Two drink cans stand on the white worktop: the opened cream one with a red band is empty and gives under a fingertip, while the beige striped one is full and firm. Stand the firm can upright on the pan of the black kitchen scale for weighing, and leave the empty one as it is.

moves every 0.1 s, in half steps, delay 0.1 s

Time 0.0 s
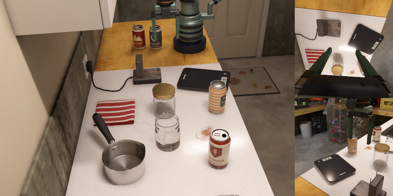C535 R507645558500600501600500502080

hold
R508502490
R522504476
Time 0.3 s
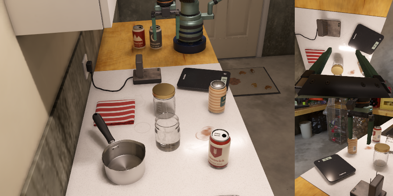C535 R507645558500600501600500502080

R540506455
R556510435
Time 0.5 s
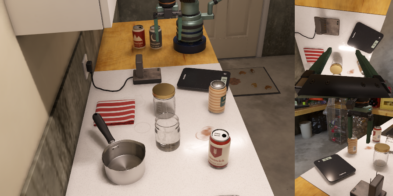C535 R510646555500600501600500502080

R565514424
R567514420
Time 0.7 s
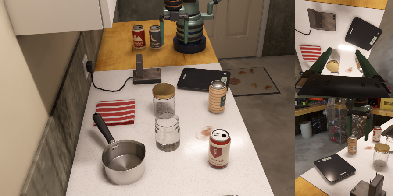C535 R519647545500600501600500502080

R567514420
R567516420
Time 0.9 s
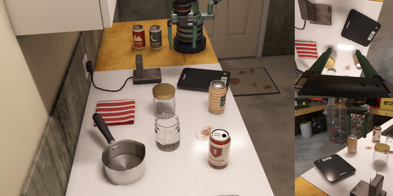C535 R524648539500600502600500502080

R567520420497500499500
R567522420
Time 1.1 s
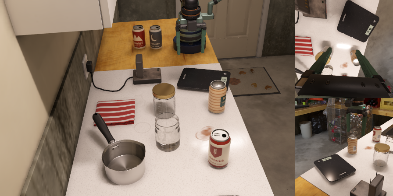C535 R531650531500600502600500502080

R567524423
R567528423
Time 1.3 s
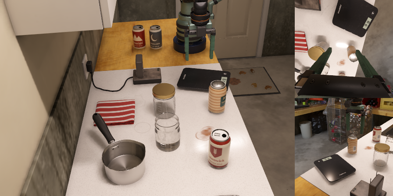C535 R538653522500600501600500503080

R560534427
R552540437
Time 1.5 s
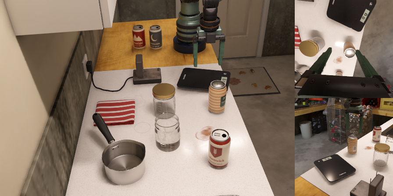C535 R547657513500600501600500503080

R537540454
R521534474497500499500
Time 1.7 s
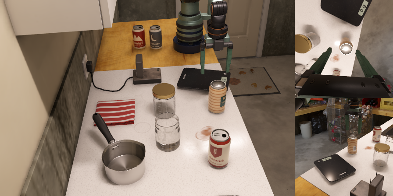C535 R551661509500600501600500503080

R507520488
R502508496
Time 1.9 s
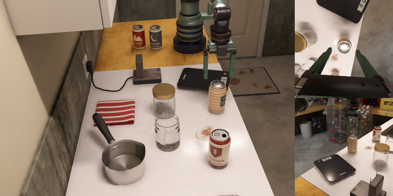C535 R552664507500600500600500502080

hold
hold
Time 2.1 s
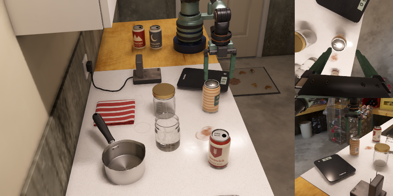C535 R552664506500600500600500502080

hold
R478500507
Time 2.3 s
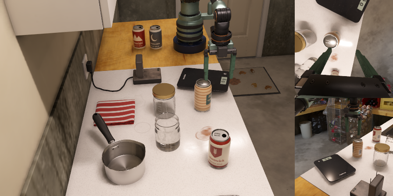C535 R552664506500600500600500502080

R457500514
R441498519
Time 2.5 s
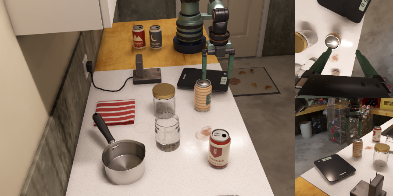C535 R548664508500600500600500502080

R438500522
R447500518
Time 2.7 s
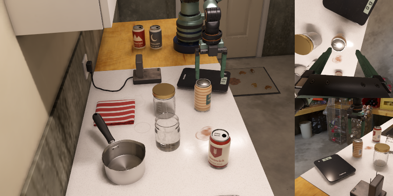C535 R541664510500600500600500502080

R467500512
R484500505
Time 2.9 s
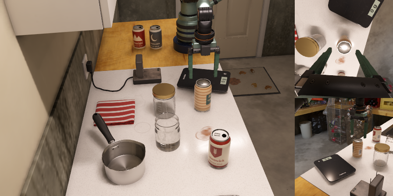C535 R538664511500600500600500502080

hold
hold
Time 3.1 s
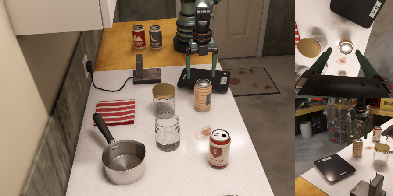C535 R537664512500600500600500502080

hold
R508514497
R514530496
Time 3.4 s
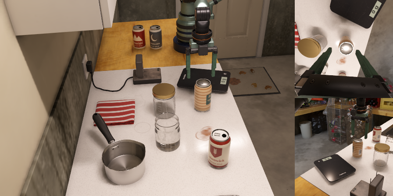C535 R537664512500600500600500502080

R512546497
R506558498
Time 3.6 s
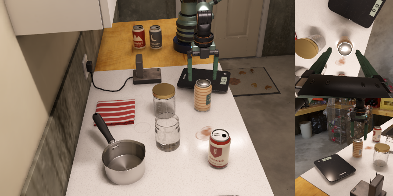C535 R538668511500600500600500502080

R502564499
R500562500
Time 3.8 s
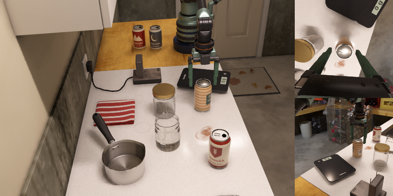C535 R539675511500600500600500502080

R500546500
R500530500
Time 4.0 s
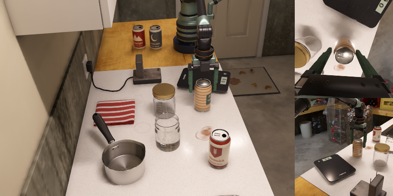C535 R539682511500600500600500502080

R500514500
hold
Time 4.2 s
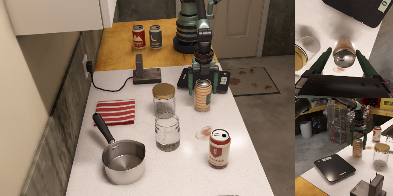C535 R539684511500600500600500502080

R500500500
R500500500500500500460
R500502500500500500460
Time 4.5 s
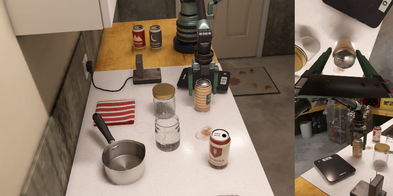C535 R539684511500600500600500502080

R500502500500500500460
R500502500500500500490
